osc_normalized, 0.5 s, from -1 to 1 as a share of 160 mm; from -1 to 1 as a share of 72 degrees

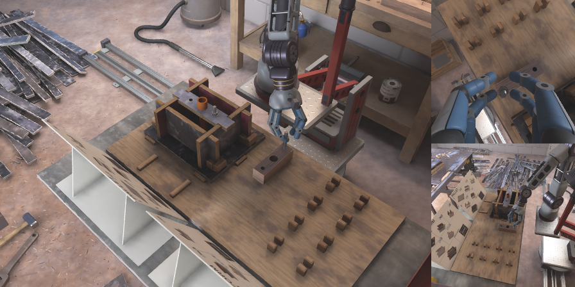R 570 266 1024, 20 37 -91, 87 -49 0, 20, tips 18 -18 147, 18 18 147, -18 20 147, -18 -20 147. Camera 1382 783 1984, -48 -49 -73, -70 71 -2

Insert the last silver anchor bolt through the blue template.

[0.000, -0.003, -0.006, 0.000, 0.000, 0.000, 0.99, 0.000, 0.051, 0.000, 0.000, -0.055, 0.001, 0.000, -0.046, 0.000, 0.000, 0.045, 0.000]
